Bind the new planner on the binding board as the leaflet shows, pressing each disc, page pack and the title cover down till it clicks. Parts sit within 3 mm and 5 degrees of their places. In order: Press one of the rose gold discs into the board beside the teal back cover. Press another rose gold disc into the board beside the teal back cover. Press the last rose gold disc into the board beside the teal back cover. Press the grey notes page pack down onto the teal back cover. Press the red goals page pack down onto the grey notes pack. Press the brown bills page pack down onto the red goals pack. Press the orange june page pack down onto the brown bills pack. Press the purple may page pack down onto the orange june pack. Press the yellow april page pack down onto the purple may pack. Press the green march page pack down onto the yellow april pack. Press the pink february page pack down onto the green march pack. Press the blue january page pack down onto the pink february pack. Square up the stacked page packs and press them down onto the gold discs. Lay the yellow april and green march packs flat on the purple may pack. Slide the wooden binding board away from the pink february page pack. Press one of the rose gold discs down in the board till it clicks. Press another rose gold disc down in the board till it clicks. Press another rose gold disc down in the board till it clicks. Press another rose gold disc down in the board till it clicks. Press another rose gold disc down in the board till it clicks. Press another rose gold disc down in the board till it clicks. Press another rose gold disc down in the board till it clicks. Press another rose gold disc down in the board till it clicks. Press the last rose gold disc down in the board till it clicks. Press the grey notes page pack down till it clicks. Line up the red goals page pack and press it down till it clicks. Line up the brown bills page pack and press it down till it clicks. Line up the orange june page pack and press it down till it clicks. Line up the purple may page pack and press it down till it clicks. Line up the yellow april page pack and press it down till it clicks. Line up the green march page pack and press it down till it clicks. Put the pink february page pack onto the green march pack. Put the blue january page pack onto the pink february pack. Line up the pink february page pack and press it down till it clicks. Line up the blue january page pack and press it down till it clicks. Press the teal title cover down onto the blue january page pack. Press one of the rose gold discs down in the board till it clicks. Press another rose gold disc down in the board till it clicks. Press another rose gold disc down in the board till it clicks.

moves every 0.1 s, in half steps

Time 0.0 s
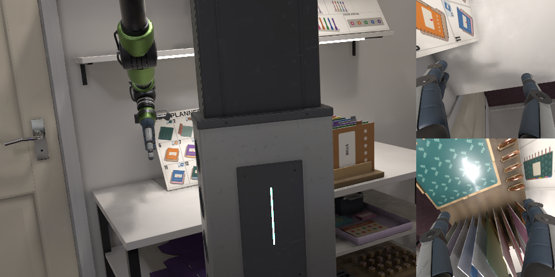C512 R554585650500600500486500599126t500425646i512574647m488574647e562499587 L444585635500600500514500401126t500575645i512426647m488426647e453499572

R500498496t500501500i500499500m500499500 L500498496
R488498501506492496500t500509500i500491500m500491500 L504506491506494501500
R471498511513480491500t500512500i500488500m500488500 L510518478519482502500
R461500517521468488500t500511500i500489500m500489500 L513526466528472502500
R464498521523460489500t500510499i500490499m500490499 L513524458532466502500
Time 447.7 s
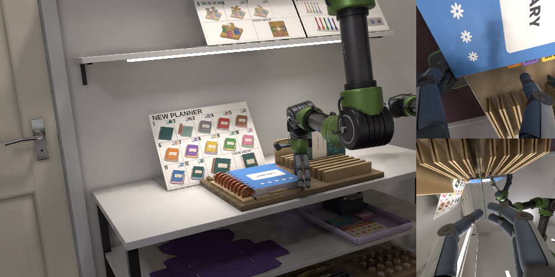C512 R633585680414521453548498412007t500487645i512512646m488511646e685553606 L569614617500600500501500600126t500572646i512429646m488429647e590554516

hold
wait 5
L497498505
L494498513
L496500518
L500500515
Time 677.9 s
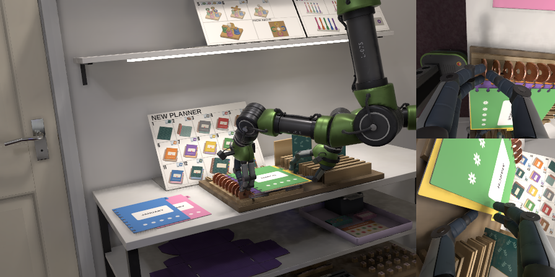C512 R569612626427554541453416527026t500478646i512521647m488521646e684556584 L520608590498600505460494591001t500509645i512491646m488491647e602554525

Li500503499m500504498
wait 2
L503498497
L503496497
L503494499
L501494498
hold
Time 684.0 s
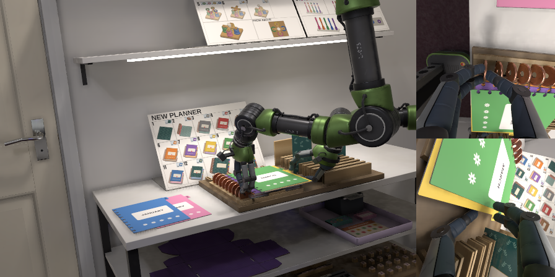C512 R569612626427554541453416527027t500477645i512521647m488521646e684556584 L521610589500600500460500592000t500507644i512491646m488491646e600554526

hold
L503496499
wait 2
L502496501
L502494501
L502492501
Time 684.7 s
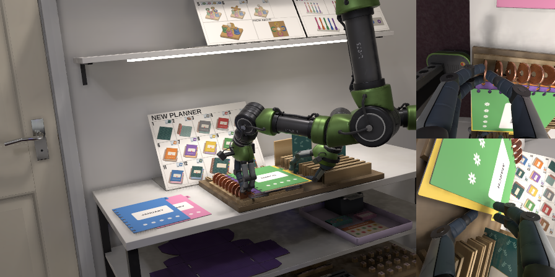C512 R569612626427554541453416527027t500477645i512521647m488521646e684556584 L521609589500600500460500592000t500507644i512491646m488491646e600554526

L503492499
Lt500475485
hold
hold
Rt500501500 L502500501
L502502501
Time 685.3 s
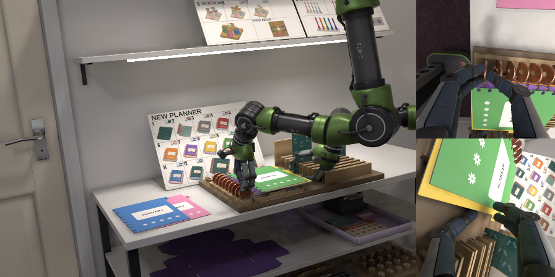C512 R569612626427554541453416527026t500478645i512521647m488521646e684556584 L521608589500600500460500592000t500507644i512491646m488491646e600554526

L502504501
Rt500499500 L503506499
L503506499
L503506499
hold
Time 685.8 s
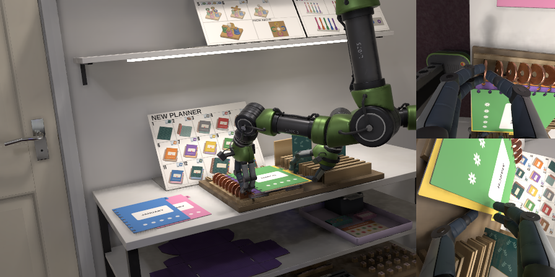C512 R569612626427554541453416527026t500478645i512521647m488521646e684556584 L521610589500600500460500592000t500507644i512491646m488491646e600554526

L502504501
Lm500525486
hold
hold
L501504498
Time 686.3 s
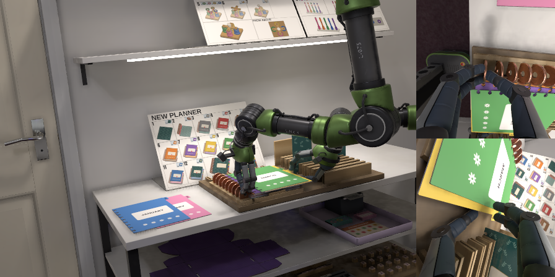C512 R569612626427554541453416527026t500478645i512521647m488521646e684556584 L521610589500600500460500592000t500507644i512491646m488491646e600554526

L501508498
L502512496
L503518497
hold
hold
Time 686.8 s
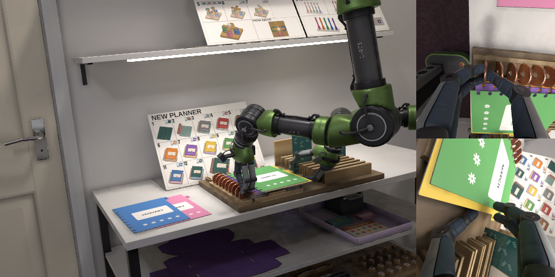C512 R569612626427554541453416527026t500478645i512521647m488521646e684556584 L521610589499600500460499592000t500507643i512491646m488491646e600554526

Lt500474483m500523488
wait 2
L503510497
L503504499
L503500499
Rt500499500 L502496501
L502494501
L502492501
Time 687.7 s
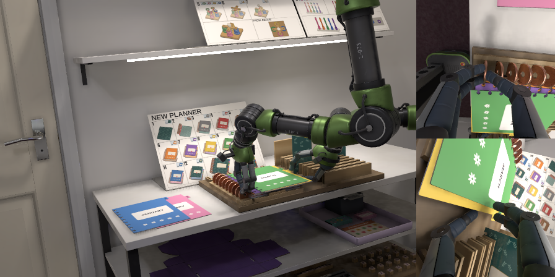C512 R569612626427555541453416527027t500477645i512521647m488521646e684556584 L521610589500600500460500592000t500507643i512491646m488491646e600554526

hold
L503492499
hold
hold
hold
L503500499
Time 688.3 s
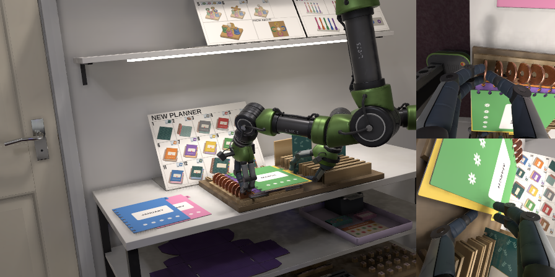C512 R569612626427555541453416527027t500477645i512521647m488521646e684556584 L521609589500600500460500592000t500507643i512491646m488491646e600554526

L502502501
hold
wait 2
Rt500500501 Lt500480489i500517492m500518492
Lt500493497i500506498m500506498
Lt500501500i500499500m500499500
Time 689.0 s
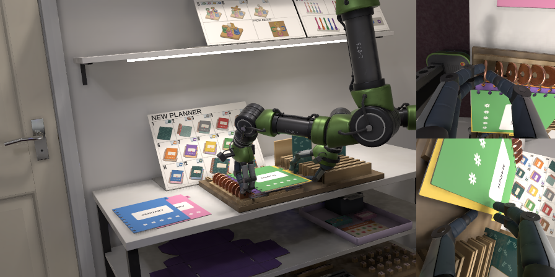C512 R569612626427555541452416527027t500477646i512521647m488521646e684556584 L521610589500600500460500592000t500508644i512490646m488491647e600554526

Rt500501500 Lt500501500i500499500m500499500
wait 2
Rt500500499 Li500501499m500501499
Lt500500499
L502498501
L502494501
Rt500499500 L502490501t500499499i500502499
L502486501t500499500m500502499
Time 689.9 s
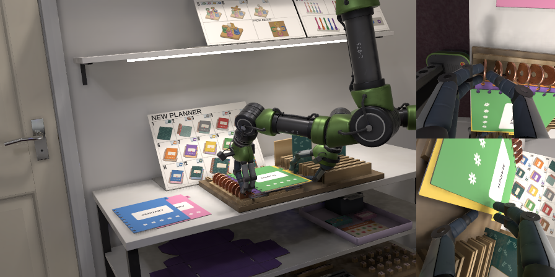C512 R569612626427555541452416527026t500478645i512521647m488521646e684556584 L521609589500600500460500592004t500509643i512488646m488488646e600554526

L502484501
Rt500499500 L502480501
L500478504498500499500i500502499m500502499
L496482514496500498500t500501500i500500501m500499500
L491488524493500497500t500503501i500499501m500498501
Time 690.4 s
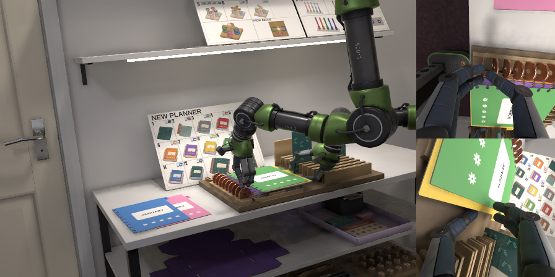C512 R569612626427555541453416527026t500478645i512521647m488521646e684556584 L520605591500600499460501592002t500509643i512490646m488490646e599554526

L488496530t500504502i500498501
L487502529
L493506519t500502501
L498506508
hold
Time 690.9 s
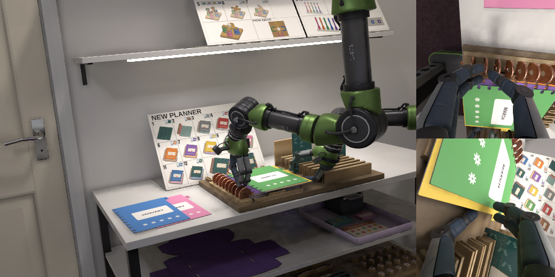C512 R569612626427555541452416527027t500477645i512521647m488521646e684556584 L518606595501600496460504592008t500513645i512488646m488488646e593555529

hold
hold
L501502498
L501508498
L501510498
L503510499
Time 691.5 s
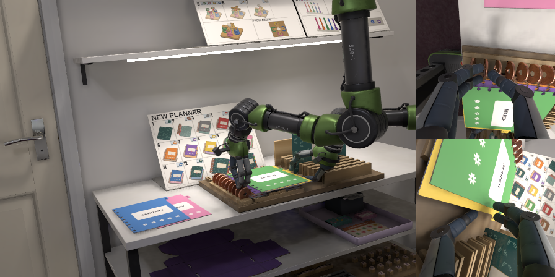C512 R569612626427555541453416527027t500477645i512521647m488521646e684556584 L518608595501600497460504592008t500513645i512488646m488488646e594555529

L503510499
L503508499
L503504499
Rt500500501
L503500499t500502501
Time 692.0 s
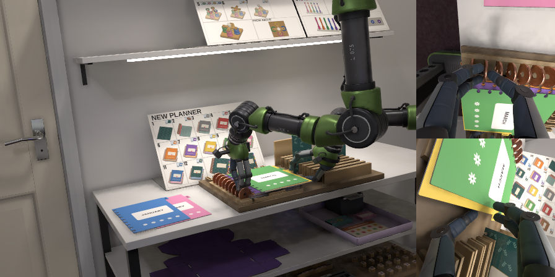C512 R569612626427555541453416527027t500477645i512521647m488521646e684556584 L518609595501600497460504592007t500512645i512488646m488488646e594555529

hold
hold
Lm500499500
Rt500500499
hold
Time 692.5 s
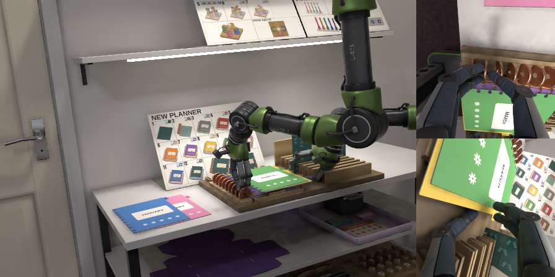C512 R569612626427555541453416527026t500478646i512521647m488521646e684556584 L518609595501600497460504592007t500513645i512488646m488488646e594555529

Lt500496500i500505500m500504500
L503502499
Lt500495500
L503502499t500499500i500501500m500500499
Rt500499500 Lt500488494i500510496m500509496
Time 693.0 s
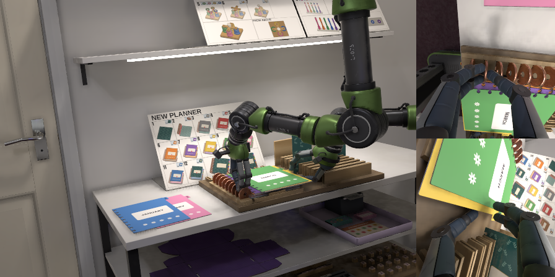C512 R569612626427555541453416527026t500478645i512521647m488521646e684556584 L518609595501600497460504592003t500510646i512491647m488490647e594555529

Lt500477486i500518490m500518491
L503502499t500472481i500524487m500523488
hold
Lt500474483
Lt500475484
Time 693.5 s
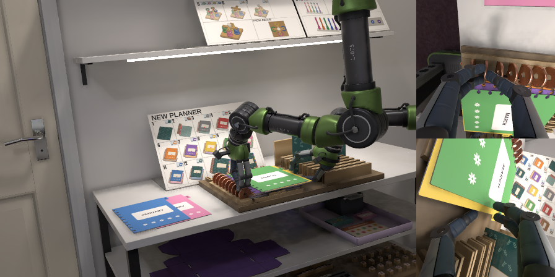C512 R569612626427555541453416527026t500478645i512521647m488521646e684556584 L518610595501600496460504592000t500507644i512492646m488492646e594555529

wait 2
L503498499
Rt500500501 L503494499
L503492499
L502490501
L502490501
L502490501
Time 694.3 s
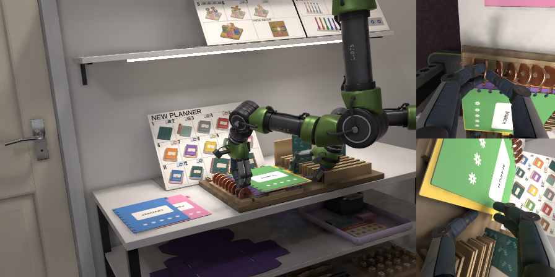C512 R569612626427555541453416527026t500478646i512521647m488521646e684556584 L518609595501600496460504592000t500507644i512492646m488492645e594555529

hold
Rt500499499
hold
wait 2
L503502499
L503504499
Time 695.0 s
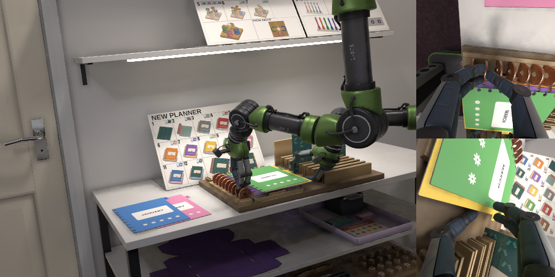C512 R569612626427555541453416527027t500477645i512521647m488521646e684556584 L518608595501600496460504592000t500507644i512492646m488492645e594555529

L503506499
L503506499
L502506501
Rt500500501 L502506501t500475485i500524487
L503506499
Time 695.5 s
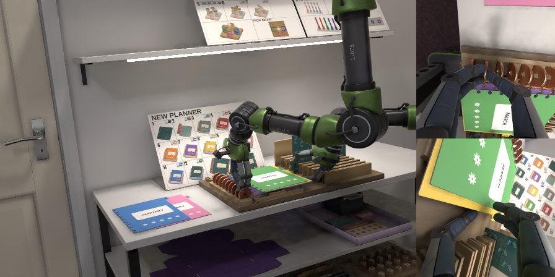C512 R569612626427555541453416527027t500477646i512521647m488521646e684556584 L518610595501600496460504592000t500507644i512492646m488492645e594555529

L503510499
L503514497
Rt500500499 L503520497
hold
Lt500474483i500523488
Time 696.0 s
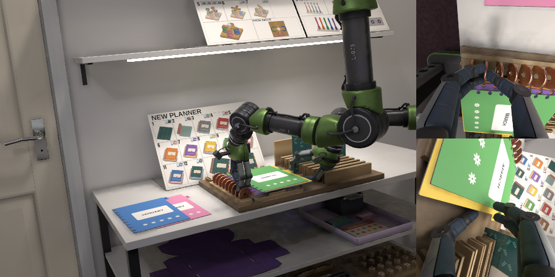C512 R569612626427554541453416527026t500479645i512521647m488521646e684556584 L518610595501600497460504591000t500507644i512492646m488492645e594555529

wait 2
L503514497
L504508500
L504502500
Rt500499501 L504498500
L503496499
L503494499
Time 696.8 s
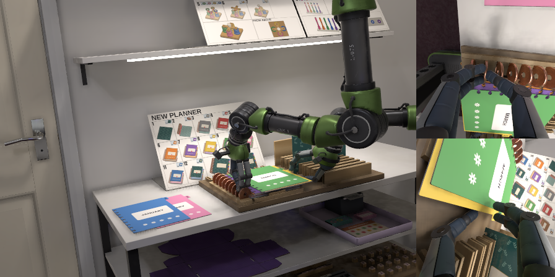C512 R569612626427555541452416527027t500477646i512521647m488521646e684556584 L518610595501600496460504592000t500508644i512492646m488492645e594555529

Rt500499500
L504494502
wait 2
L504498502
L504500502
L503502499
Rt500500499
hold
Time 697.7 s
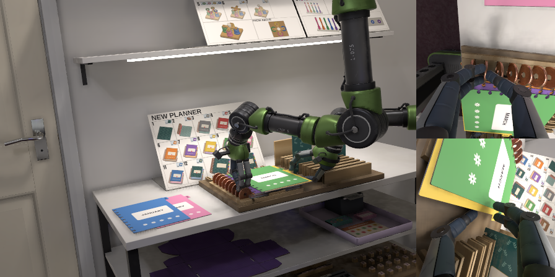C512 R569612626427555541453416527027t500477645i512521647m488521646e684556584 L518610595501600496460504592000t500507644i512492646m488492645e594555529

Rt500501500
hold
L504500502t500480488i500517491m500517492
Lt500493497i500506498m500506498
Lt500501500i500499500m500499500
Rt500499500 Lt500502500i500499500m500498500
Lm500499500
L502500501
L502498501
L502496501
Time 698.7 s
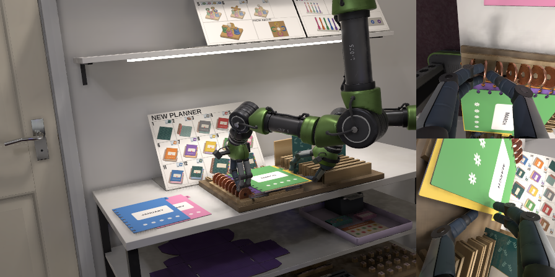C512 R569612626427555541453416527026t500478645i512521647m488521646e684556584 L518610595501600496460504592004t500510644i512489647m488490646e594555529

L502492501
Rt500499500 L502488501
L502484501i500502499m500501499
L502480501t500499500m500502499
L500478504
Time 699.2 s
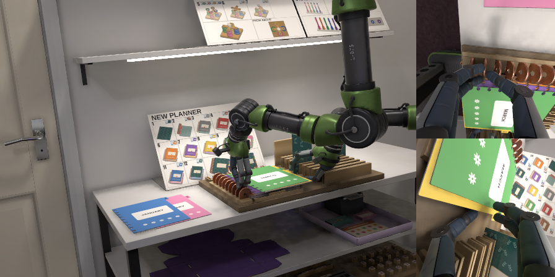C512 R569612626427555541453416527027t500477645i512521647m488521646e684556584 L518607595501600497460504592003t500510644i512490646m488490645e594555529

L496482514t500501500i500499500
L491486524t500502501m500499501
L488494530t500503501i500498500m500498501
L489500528t500503501
L494506517t500502501i500499501
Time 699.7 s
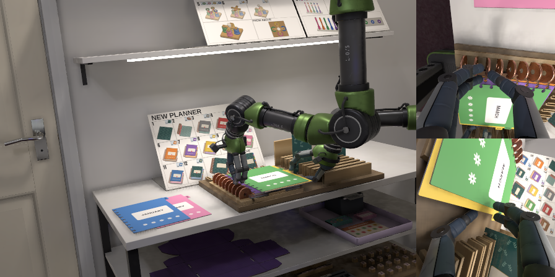C512 R569612626427555541453416527027t500477645i512521647m488521646e684556584 L516606600501600496460504592007t500512645i512489646m488489646e590556532

L498506508
hold
hold
hold
Rt500501500 L501504498502498501500
L501508498
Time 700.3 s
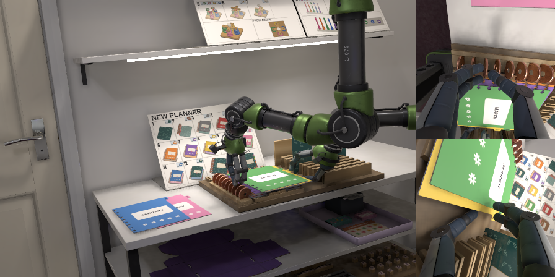C512 R569612626427555541453416527026t500478645i512521647m488521646e684556584 L515607601501600497459503591008t500513645i512488647m488488646e589556532

L503512499
L503510499
L503508499
Rt500499500 L503506499
L503504499
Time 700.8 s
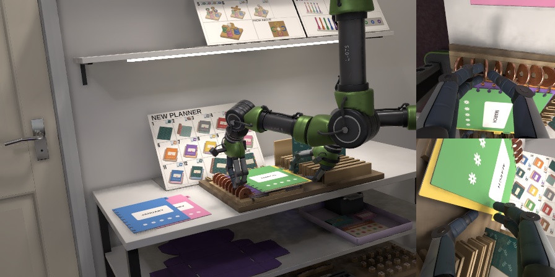C512 R569612626427555541453416527026t500478645i512521647m488521646e684556584 L515609601501600497459503591007t500512645i512488647m488488646e589556532

Lt500501500
hold
L503500499t500502501
hold
Lt500503501
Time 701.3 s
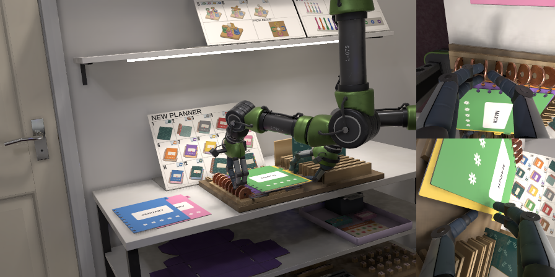C512 R569612626427555541453416527026t500478645i512521647m488521646e684556584 L515609601501600497459503591007t500512645i512488647m488489646e589556532

hold
Rt500499500 Lt500503501
Lt500498501i500505500m500503501
Lt500496501i500506500m500504501
L503502499t500495500i500506499m500505500
L503502499t500499499i500501499m500506499
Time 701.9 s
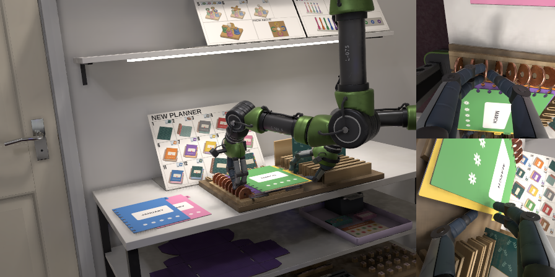C512 R569612626427555541453416527027t500477645i512521647m488521646e684556584 L515609601501600497459503591002t500510646i512491647m488491647e589556532

L503504499t500488494i500510495m500509496
Lt500477487i500518491m500517491
Lt500470481i500524487m500523487
Li500524487
hold
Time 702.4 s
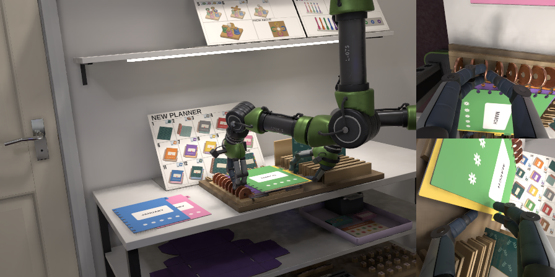C512 R569612626427555541453416527027t500477645i512521647m488521646e684556584 L516610601501600497459503591000t500508644i512492646m488492646e589556532

Lt500473483
Lm500523487
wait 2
L502498501
L502496501
L502492501
L502490501
L502488501
Rt500500501 L502488501
hold
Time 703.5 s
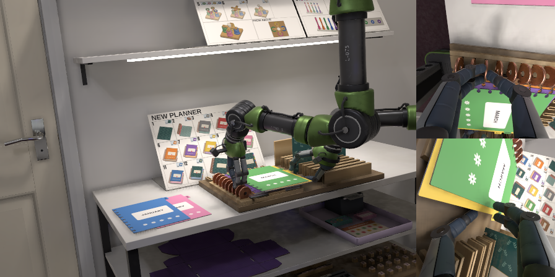C512 R569612626427555541453416527027t500477646i512521647m488521646e684556584 L516609601501600497459503591000t500508644i512492646m488492646e590556532

Rt500501500
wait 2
L500498500
L500500500
Rt500499500 L500502500
L500504500
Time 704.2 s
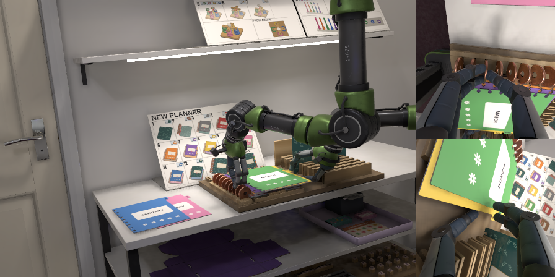C512 R569612626427555541453416527026t500478646i512521647m488521646e684556584 L516609600501600497459503591000t500508644i512492646m488492646e590556532

L502504501
L502506501
L502506501
L503510499
L503516499
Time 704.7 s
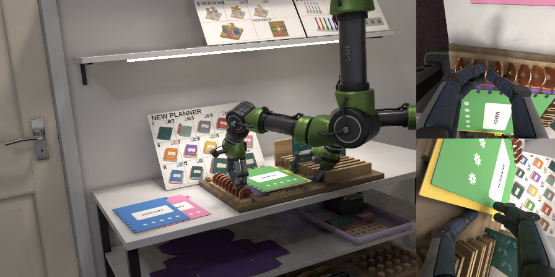C512 R569612626427554541453416527026t500478646i512521647m488521646e684556584 L516610601501600497459503591000t500508644i512492646m488492646e590556532

L503520497
L503520497
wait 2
L503514499
L503508499
L502504501
Rt500499499 L502500501
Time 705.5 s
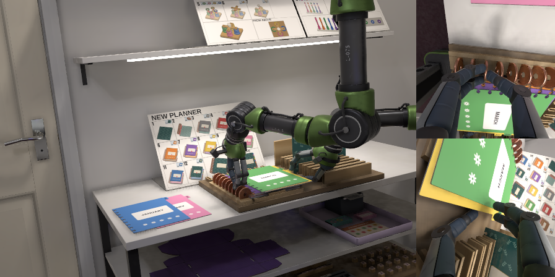C512 R569612626427555541453416527026t500478646i512521647m488521646e684556584 L516610601501600497459503591000t500508644i512492646m488492646e589556532

L502496501
L502494501
Rt500499500
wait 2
L502498501
Rt500500501 L502500501
hold
L502500501
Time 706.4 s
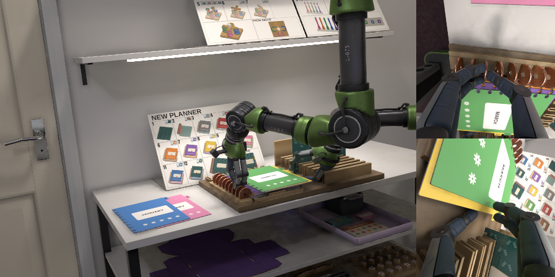C512 R569612626427555541453416527027t500478646i512521647m488521646e684556584 L516610601501600497459503591000t500508644i512492646m488492646e590556532

hold
hold
Lt500485493i500513495m500512495
Lt500501500i500501500m500501500
Lt500502500i500499500m500499500
Lt500502500i500498500m500498500
Li500499499
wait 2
L503500499t500501500
L502498501
L502494501i500501500m500500499
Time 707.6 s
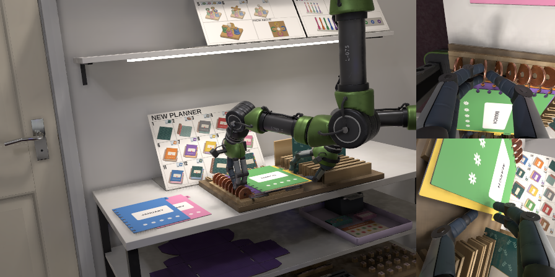C512 R569612626427555541453416527027t500478646i512521647m488521646e684556584 L516610601501600497459503591004t500510644i512489646m488489646e589556532

L502490501
Rt500500499 L503486499t500501500
L502482501t500499500
L501480503t500499500
L498480510t500500501i500499500
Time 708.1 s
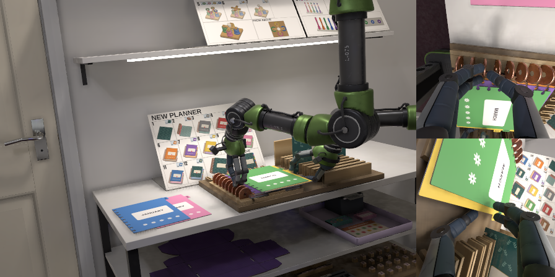C512 R569612626427555541453416527026t500478645i512521647m488521646e684556584 L515607601501600497459503591004t500510644i512490646m488489646e589556532

L493484519t500502501m500499501
Rt500499501 L490490526
L487496527t500502500i500499500
L492502523t500502500
L496506514
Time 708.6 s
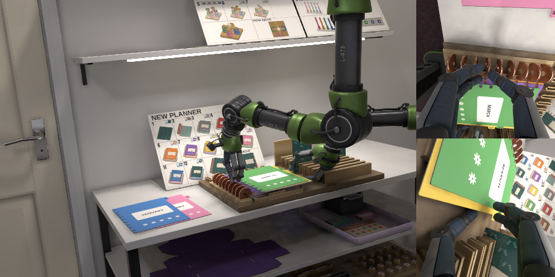C512 R569612626427555541453416527027t500477646i512521647m488521646e684556584 L513606606501600497459503591008t500513645i512488646m488488647e585556536

hold
L502502501
L503500499
Rt500501500
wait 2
L503504497
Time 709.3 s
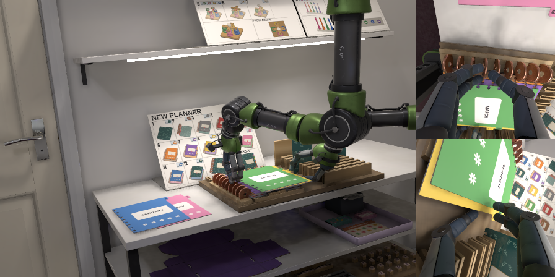C512 R569612626427555541453416527026t500478646i512521647m488521646e684556584 L513606607501600497459503591009t500513645i512488646m488488647e585556536

L503510497498502499500
L503512497
Rt500499500 L503510499
L503508499
L503508499
